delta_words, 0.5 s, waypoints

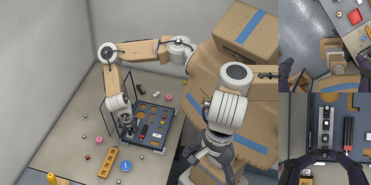R -58 1215 929, 7 97 23, 95 0 -30, 8, tips 0 -13 145, 0 12 145. L 165 694 401, -2 100 -1, -66 0 75, 126, tips 0 75 146, 0 -74 147. Base. Camera 1275, -1 71 70, 100 1 0

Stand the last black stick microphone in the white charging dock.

R down 3 tipnear 1 cw 1 open 5t500497500i500504500 L right 0 B500500500
